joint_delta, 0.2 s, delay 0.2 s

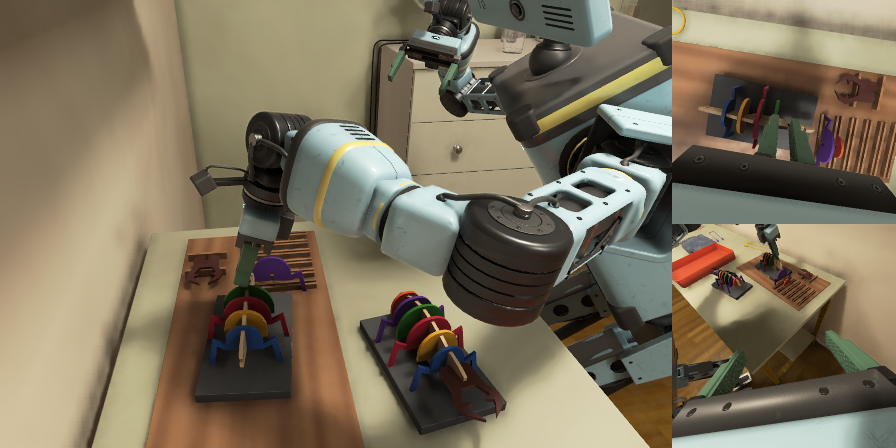R joints 89 57 -7 138 -72 85 0, 382 -186 267, 32 73 -60, 94 -31 13, 110. L joints 134 60 -90 98 80 -86 -128, 598 375 111, 30 9 -95, 24 -97 -1, 15. Torso joints 267. Base. Camera 369 927 519, 15 -86 -49, -98 -17 1

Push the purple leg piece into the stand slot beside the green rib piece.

R495500501501498499498500 L508452511536500473574500 T502 B500500500
